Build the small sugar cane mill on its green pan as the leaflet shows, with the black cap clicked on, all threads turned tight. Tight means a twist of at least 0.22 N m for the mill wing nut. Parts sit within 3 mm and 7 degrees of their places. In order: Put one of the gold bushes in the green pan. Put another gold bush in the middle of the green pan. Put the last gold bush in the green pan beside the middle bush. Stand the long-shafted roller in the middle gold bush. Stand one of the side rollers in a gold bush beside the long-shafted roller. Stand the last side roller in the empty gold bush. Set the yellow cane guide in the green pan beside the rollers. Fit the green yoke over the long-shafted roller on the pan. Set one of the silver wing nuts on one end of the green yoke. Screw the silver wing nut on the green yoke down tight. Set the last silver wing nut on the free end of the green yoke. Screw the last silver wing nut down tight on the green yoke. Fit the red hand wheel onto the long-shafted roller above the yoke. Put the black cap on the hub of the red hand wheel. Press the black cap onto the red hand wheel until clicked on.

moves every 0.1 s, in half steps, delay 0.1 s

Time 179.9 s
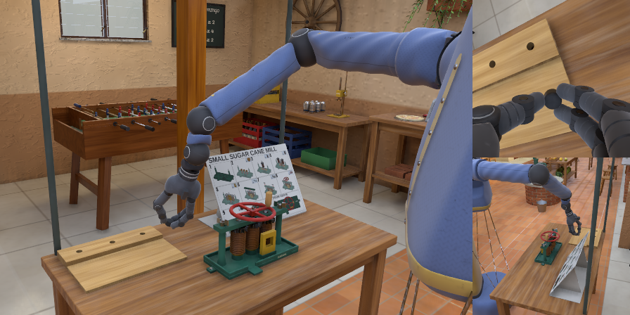C515 R456639565462590522591532525012t500481676i515516678m485515678e561501601

R601442496503516512500
R599444496498516504500
R597444497491516493500e569470526
R601446498486516484500e564466522
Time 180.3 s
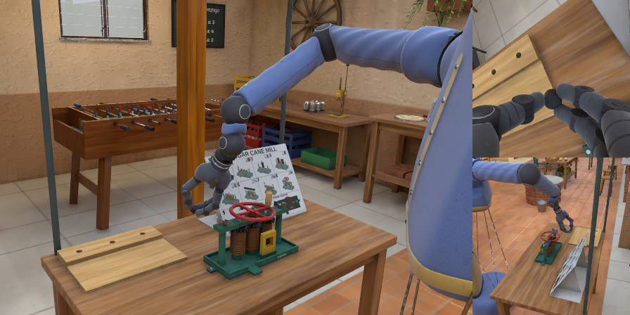C515 R477627564460588525592538514012t500481676i515516678m485515678e579496609

R601450496481518476500e558466517
R603458496478518467500e555468515
R605468498474518461500e549476512
R603478500471516458500e543486509
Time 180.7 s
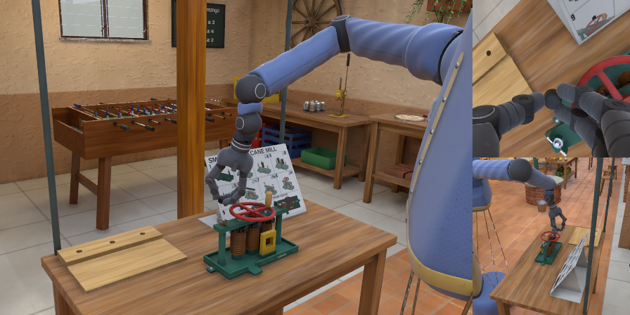C515 R499618564480597515598521498012t500481676i515516678m485515678e591489612

R591494501472514460500e533498508
R572506501478512467500e521506507
R553512498486508478500e515510506
R534510498
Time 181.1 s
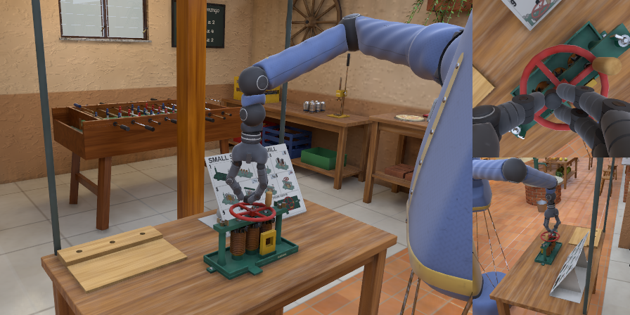C515 R515619563501600500599499489012t500481676i515516678m485515678e598489614

R518506498
hold
hold
hold
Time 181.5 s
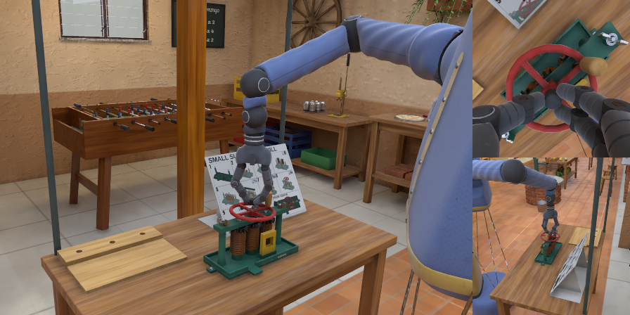C515 R517620563502600500599498488012t500481676i515516678m485515678e598490614

R502500498496500498500
R502504496492500497500
R502508496492500499500
R500508496494500499500
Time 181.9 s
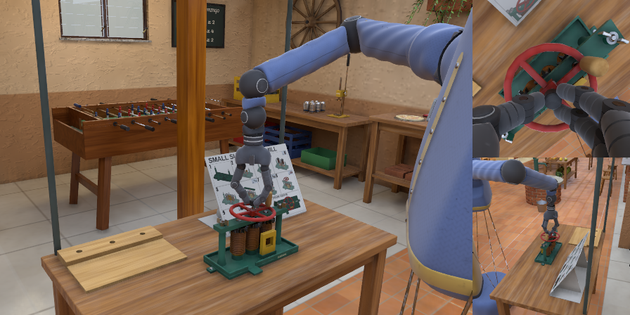C515 R517622563504600495599496489012t500481676i515516678m485515678e599491614

R500508498496500500500
R500508498
R500510496
R502510496
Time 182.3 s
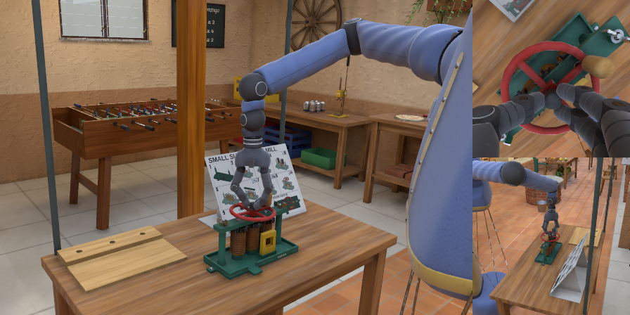C515 R517624563504600494599495489012t500481676i515516678m485515678e599493615

R502506498
R502496498
hold
hold
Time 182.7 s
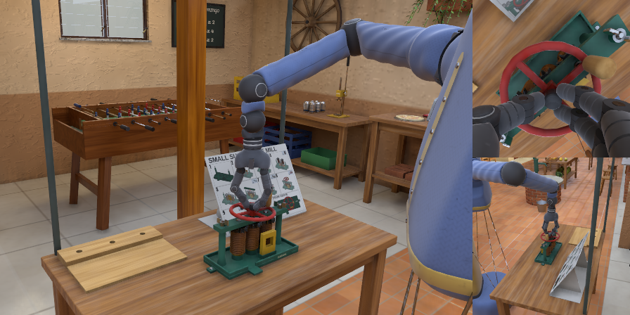C515 R517624563504600494599495489012t500481676i515516678m485515678e599493615

hold
hold
hold
hold
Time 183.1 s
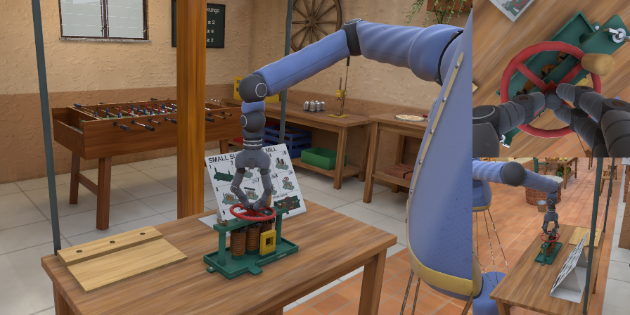C515 R517624563504600494599495489012t500481676i515516678m485515678e599493615

hold
R500504498
R500508498t500518493i500485494m500485494
R502512498t500527487i500478490m500477489
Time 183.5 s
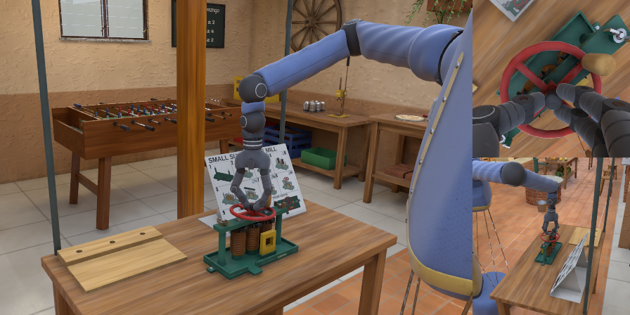C515 R517625563504600494599495489011t500481675i515516677m485515678e599493615

R502516498t500528486i500477490m500476489
R502520498t500528486
R502522498t500528486
R502522500
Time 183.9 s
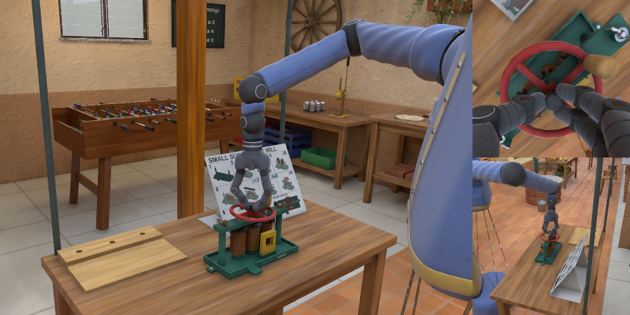C515 R517625563504600494599495489009t500483675i515515677m485514677e599494615

hold
hold
hold
R504526500
R504532498
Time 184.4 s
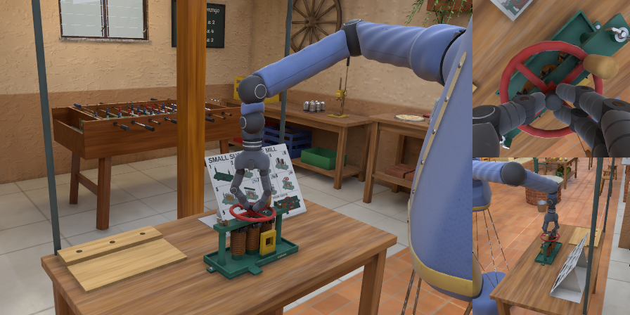C515 R517625563504600494599495489009t500483675i515515676m485514677e598494615

hold
hold
hold
R504534500
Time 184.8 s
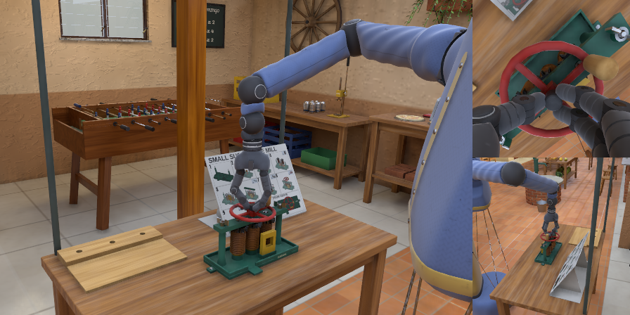C515 R517625563505600494599495489009t500482675i515515676m485513676e598494614

R504538500
R504540500
hold
hold
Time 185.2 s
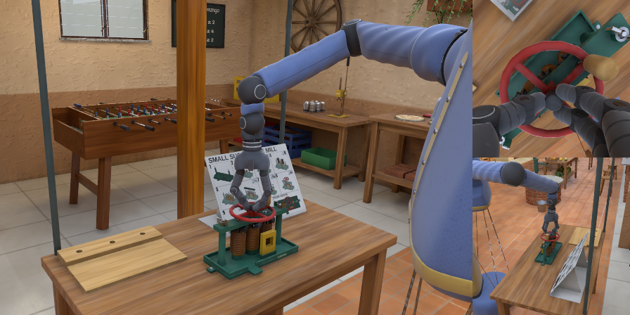C515 R517625563504600494599495489009t500483675i515515675m485513676e598494614

R504530500
R504520500
R504510500
R504500498
R504492497
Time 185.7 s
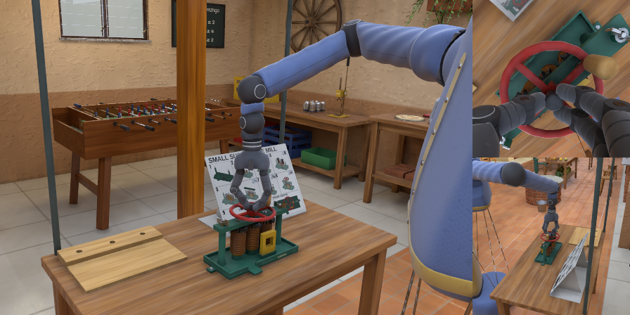C515 R517625563505600493599495489009t500483675i515515676m485514677e599494615

R502486496
R502486496
hold
hold
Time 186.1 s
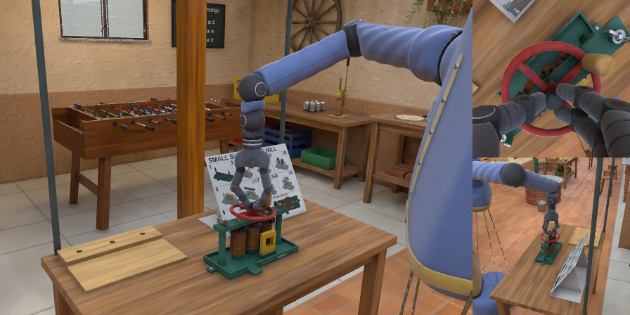C515 R517623563504600494599495489010t500483675i515515677m485514678e600493615

hold
hold
hold
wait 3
R502504498e500500500
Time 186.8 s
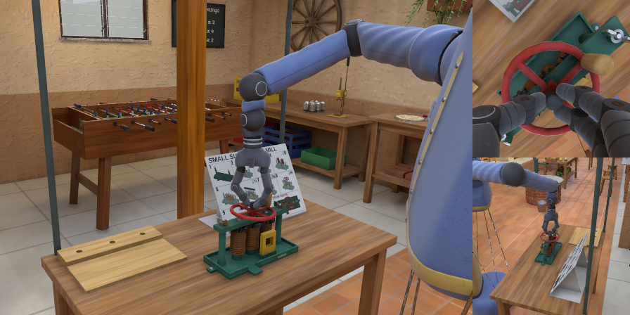C515 R517623563504600494599495489010t500483675i515515677m485514678e600493615

R502510498e498502500
R500512496
R500512496
R502512498
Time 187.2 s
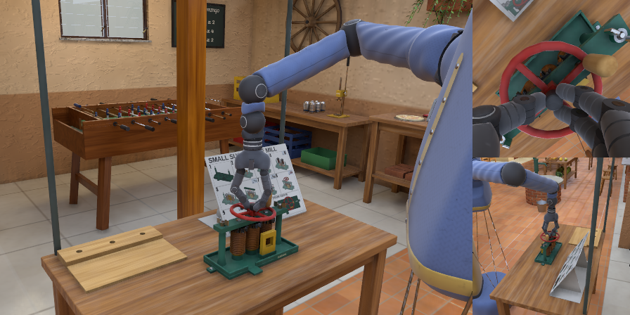C515 R517625563504600494599495489009t500483675i515515677m485514677e599493615

R502516500
R502518500
hold
hold
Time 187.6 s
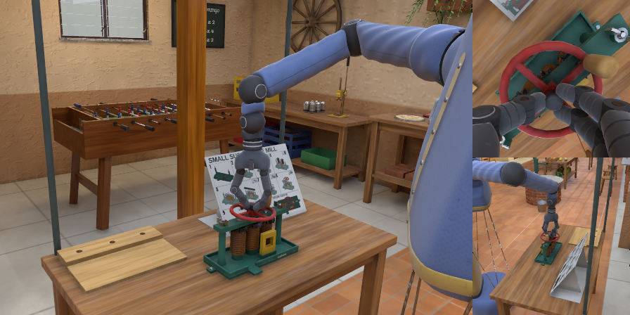C515 R517625563504600494599495489009t500483675i515515677m485514677e599494615

R502520498
R502526498
R504530498
R504532500
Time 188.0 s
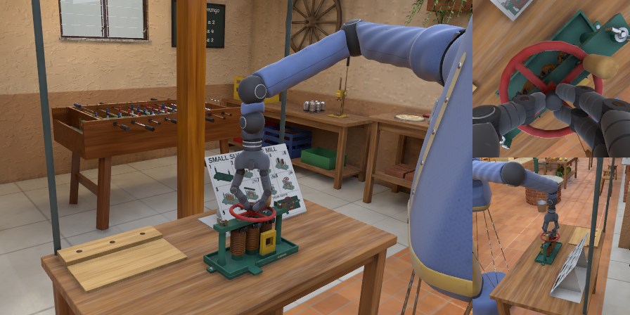C515 R517625563504600494599495489009t500483675i515515676m485514677e598494615

hold
R504532500
hold
hold
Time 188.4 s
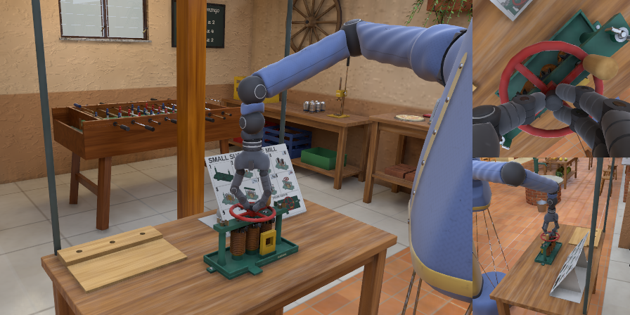C515 R517625563505600494599495489009t500483675i515515676m485514676e598494614

R504536500
R504538500
hold
R504538500
hold
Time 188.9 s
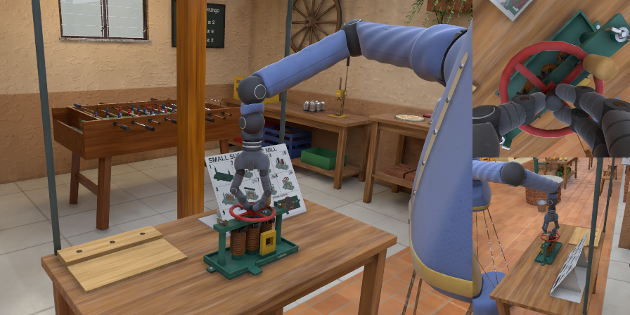C515 R517625563505600494599495489009t500483675i515515675m485514676e598494614

hold
R504530500
R504520500
R504510498
R504500498
R504492498
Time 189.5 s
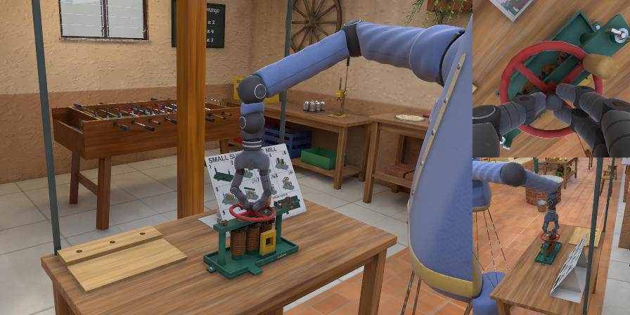C515 R517625563504600493599495489009t500483675i515515677m485514677e599494615

R502486496
hold
R503490494
hold
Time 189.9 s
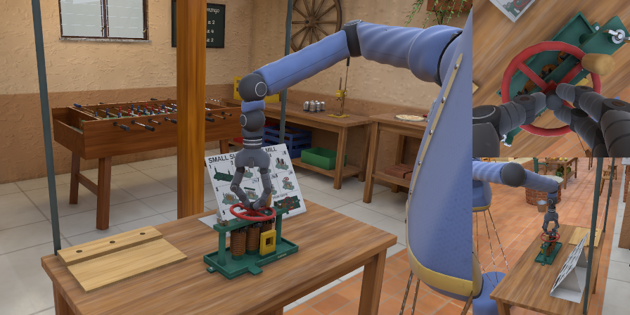C515 R517623563504600494599495489009t500483675i515515677m485514678e600493615

hold
hold
hold
hold
R502502498
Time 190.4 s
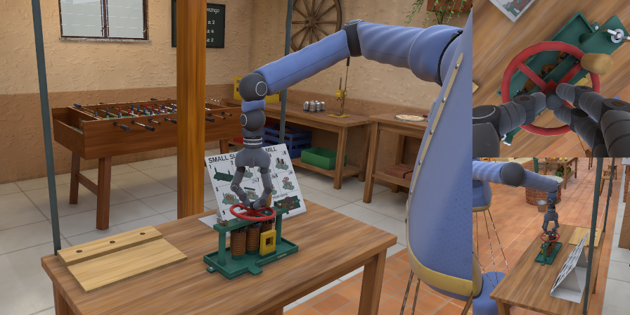C515 R517623563504600494599495489009t500483675i515515677m485514678e600493615

R500504498
R500506498e496500500
R500504498
R500502498
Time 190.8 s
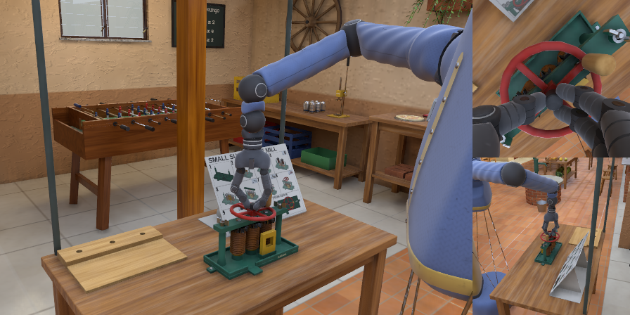C515 R517625563504600494599495489009t500483675i515515677m485514678e599493615

hold
R502496498
hold
hold
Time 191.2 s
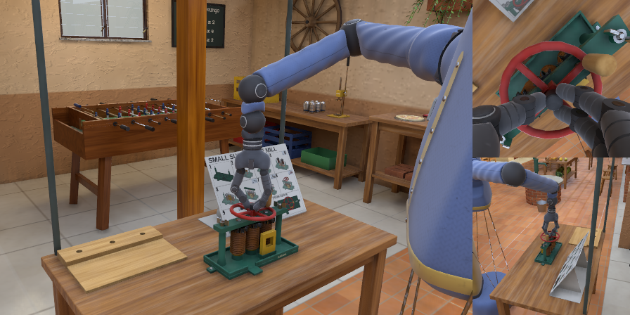C515 R517625563504600494599495489009t500483675i515515677m485514678e599493615

R500498496
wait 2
Rt500523489i500480491m500480491
Rt500510496i500491497m500491497
Rt500499500i500501500m500501500
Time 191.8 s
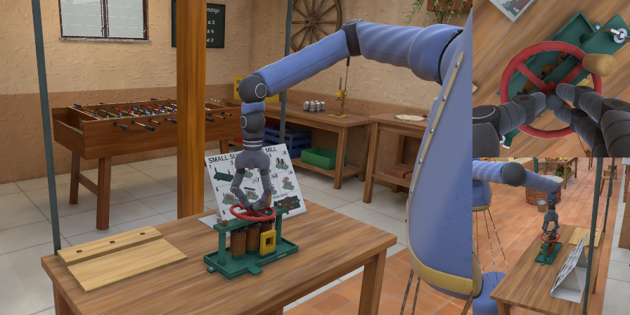C515 R517625563504600494599495489010t500482675i515515677m485514678e599493615

Rt500498500i500502500m500502500
Rt500498500i500503500m500503500
Rt500497500i500504500m500504500
Rt500495500i500506500m500508500
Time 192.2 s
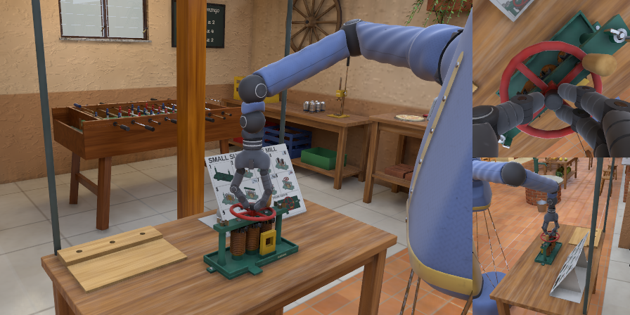C515 R517625563504600494599495489016t500479675i515519678m485518678e599493615

Rt500494501i500506500m500508500
Rt500497501i500504500m500507500
Rm500502500
hold
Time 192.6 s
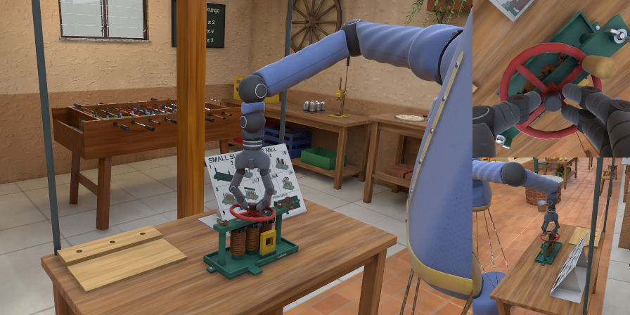C515 R517625563504600494599495489027t500475676i515524678m485525678e599493615

hold
Rm500499500
R500488498
R500478498502500502500
R500472496507500505500
R500474496511500507500
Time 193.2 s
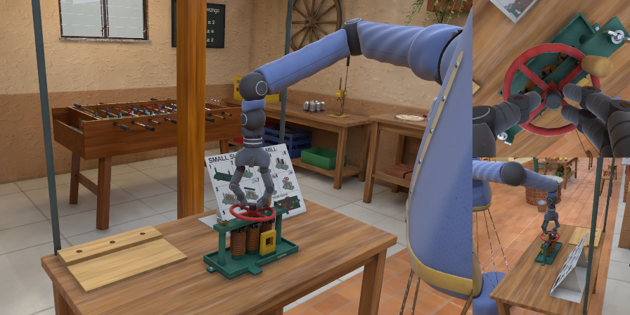C515 R517621563502600497599498489027t500475676i515524678m485524678e600492615

R500480496509500507500
hold
hold
hold
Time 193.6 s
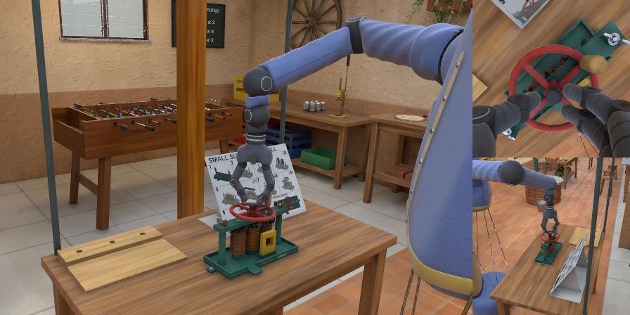C515 R516619563499600500599501489027t500475676i515524678m485524678e601491615

Rt500502500i500498500m500498500
Rt500504500i500496500m500496500
Rm500496500
Rt500504500i500496500m500496500
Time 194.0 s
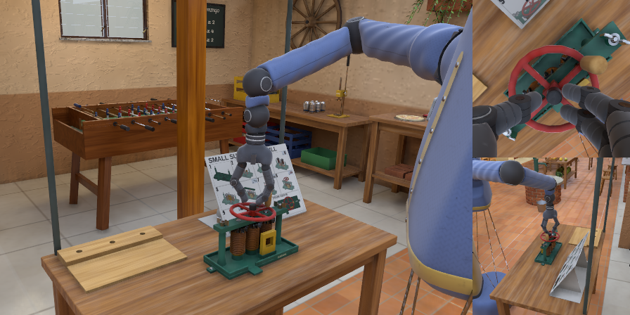C515 R516620563499600500599501489021t500478676i515521678m485521678e601491615

Rt500504500i500496500m500496500
Rt500504500i500496500m500496500
Rt500504500i500496500m500496500
Rt500504500i500496500m500496500
Rt500504500i500496500m500496500
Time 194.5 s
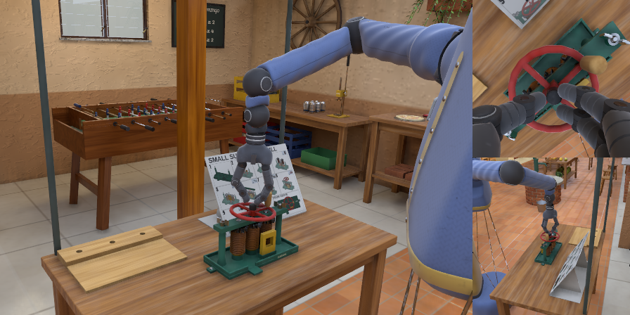C515 R516620563499600500599501489010t500484676i515516678m485516678e601491615

Rt500504500i500496500m500495500
Rt500504500i500496500m500495500
Rt500504500i500496500m500495500
Rt500504500i500496500m500495500
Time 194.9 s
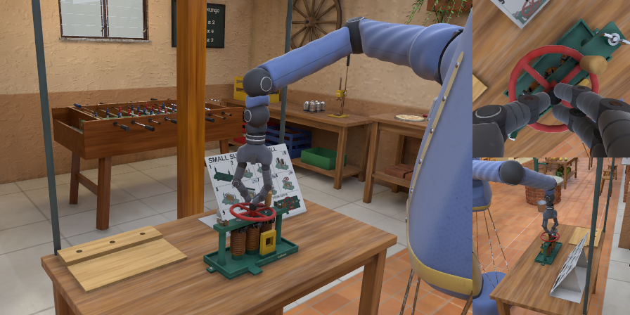C515 R516620563499600500599501489000t500489676i515511678m485510678e601491615

Rt500504500i500496500m500496500
Rt500501500i500499500m500499500
Rt500509496i500492497m500492497
Rt500519490i500485493m500484493
Rt500528483i500478488m500477488
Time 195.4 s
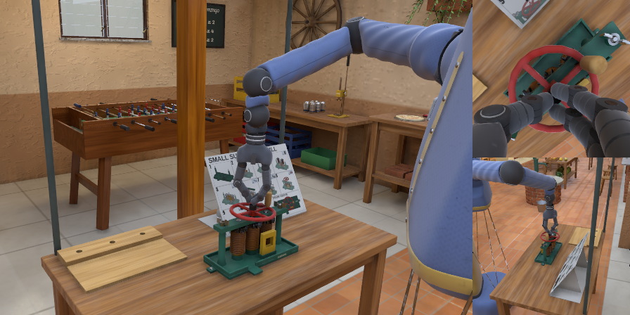C515 R516620563499600500599501489000t500493675i515507677m485506677e601491615

Rt500522487i500483491m500482490
Rt500516491i500488494m500487493
Rt500509495i500493497m500492496
Rt500503498i500498499m500497498
R504500497t500498500i500502501m500501500
R509502495t500497501i500503501m500502501
R511506495t500497501m500502501
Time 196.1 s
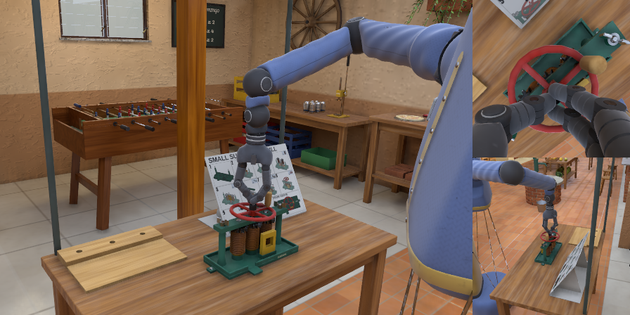C515 R517620563499600500599501489000t500494674i515506677m485506677e602492615

R506510497i500502501
R502514498t500501499i500499500m500499500
R502518498t500513494i500490496m500491496
R502524498t500523487i500481490m500483491
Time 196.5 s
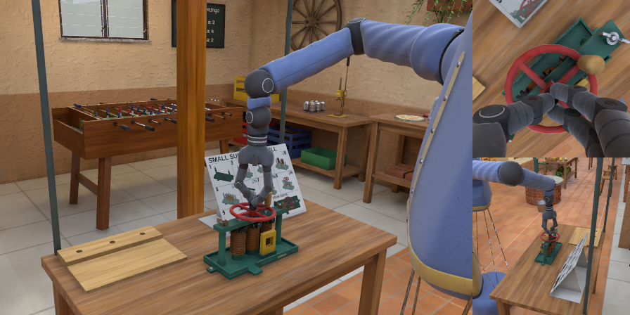C515 R518621563499600500599501489000t500494673i515506677m485504676e602492615

R502528498t500525485i500479489m500481490
R504532498t500524486m500481491
R506536497
R506538497t500523488
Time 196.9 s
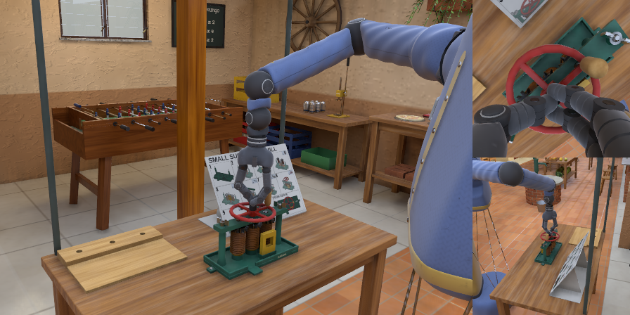C515 R517621563498600500599502489000t500497672i515504675m485503674e602493615

hold
R506538499500500496500
hold
hold
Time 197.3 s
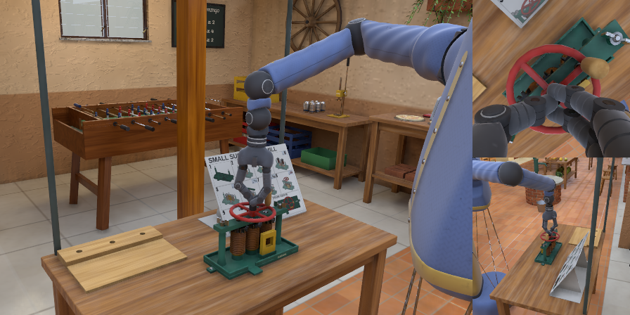C515 R517621563499600500599501489000t500497672i515504675m485503674e601493615

R508528497
R508514497e498500500
R508502497
R506492497
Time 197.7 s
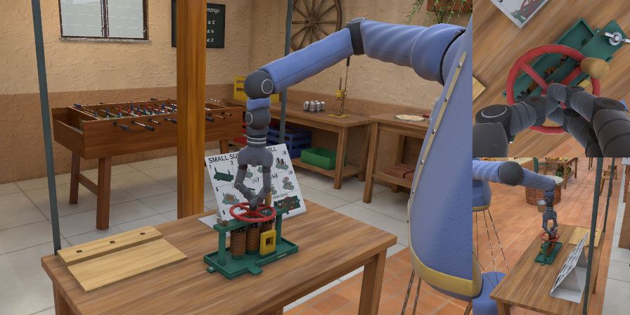C515 R517621563499600500599501489000t500497673i515504676m485503675e601492615

R504490497m500481491
R505492495t500523486
hold
hold
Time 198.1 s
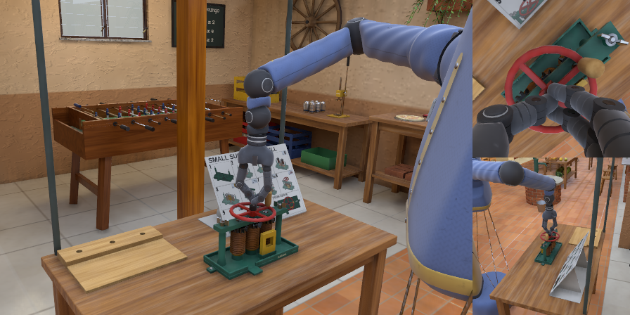C515 R518620563500600500599500489000t500497673i515504676m485504676e602491615

hold
hold
Rt500520488i500483491m500482491
Rt500507495i500495496m500495496
Rt500486501i500513501m500513501
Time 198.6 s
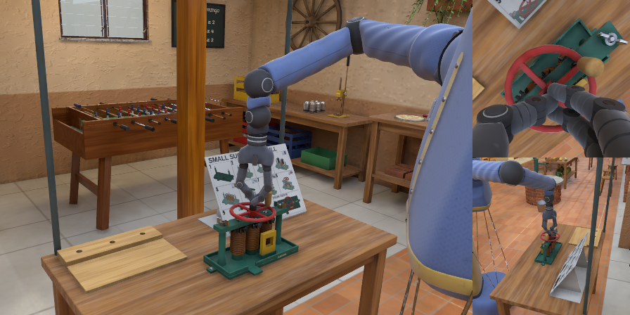C515 R518620563500600500599500489000t500497673i515505676m485504676e602491615

Rt500476503i500521502m500520502
Rt500476504i500520503m500521503
hold
Rt500495501
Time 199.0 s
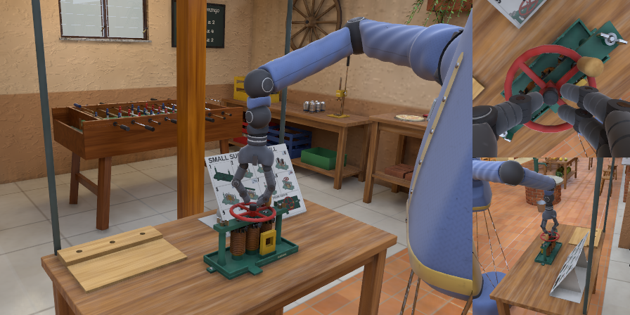C515 R518620563500600500599500489028t500474676i515524678m485524678e602491615

Ri500501500m500502500
hold
hold
Rt500501500m500499500
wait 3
R498500498
R496508498500500496500
R494514497499500494500
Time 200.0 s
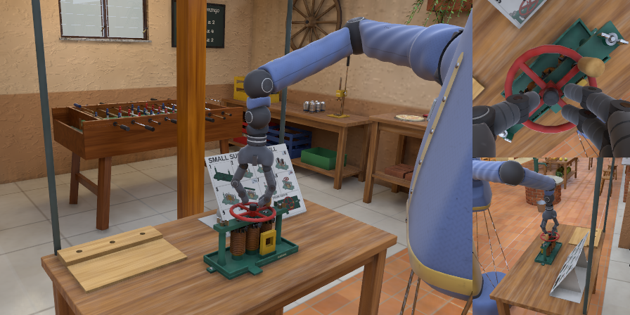C515 R518621563501600500599499489029t500474677i515526678m485525678e600492615

R496516498
R498514498
hold
hold
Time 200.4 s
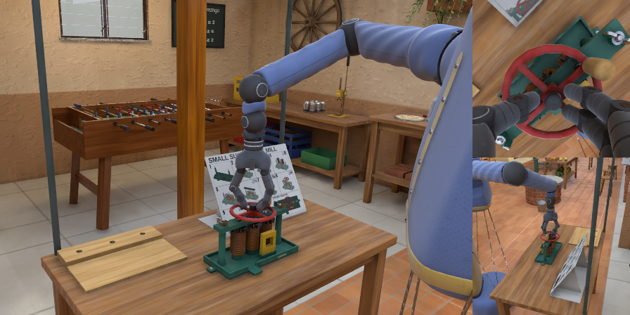C515 R517624563503600499599497489029t500474677i515526678m485525678e598493614

hold
hold
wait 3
Rt500505500i500495500m500495500
hold
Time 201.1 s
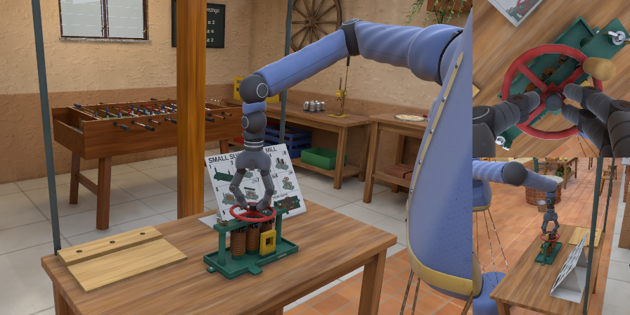C515 R517624563503600499599497489028t500474677i515525678m485524678e598493614

Rt500505500i500495500m500494500
Rt500505500i500494500m500494500
Rt500505500i500495500m500494500
Rt500505500i500494500m500500499
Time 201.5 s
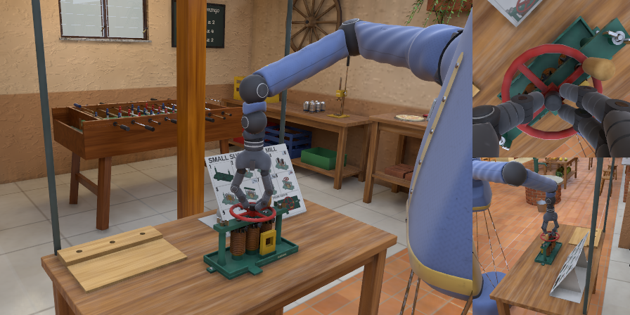C515 R517624563503600499599497489016t500480677i515518678m485519679e598493614

Rt500501500i500498500m500497499
Rt500510496i500493497m500490496
Rt500519491i500487494m500481493
Rt500522489i500485493m500480492
Rm500480492
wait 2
Ri500488495
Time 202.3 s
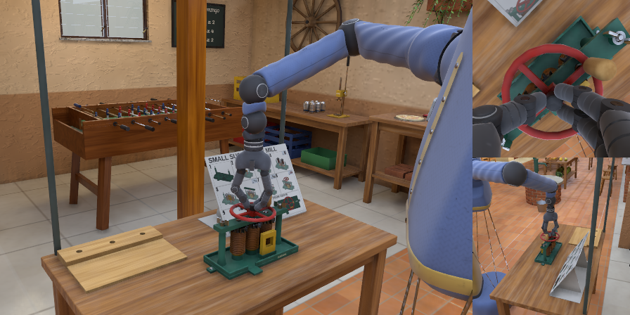C515 R517624563503600499599497489010t500483676i515513677m485518678e598493614

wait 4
R502494496
hold
Rt500522490i500487495m500479492
Rt500525487i500485493m500476490
Rt500528486i500482493m500474489
Rt500529484i500482491m500473488
R502492496i500482492
R502490496
hold
R502490496
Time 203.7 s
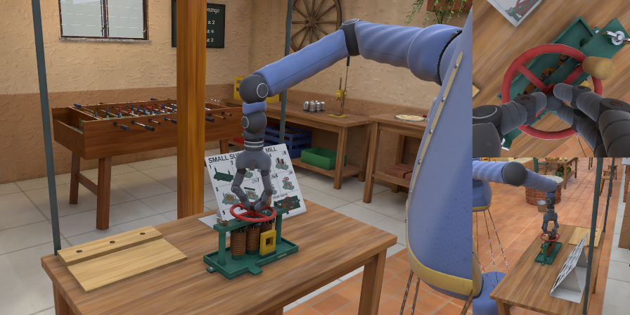C515 R517624563503600499599497489009t500483676i515512677m485518678e598493614

hold
R500490496
R502496496
hold
hold
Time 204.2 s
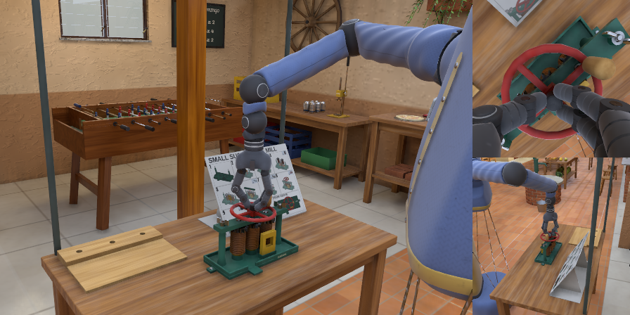C515 R517624563503600499599497489009t500483676i515512677m485518678e598493614

hold
R502496498
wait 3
R500496496
Rt500517493i500490496m500485494
Rt500502500i500499500m500498500
Rt500499500i500501500m500501500
Rt500498500i500503500m500502500
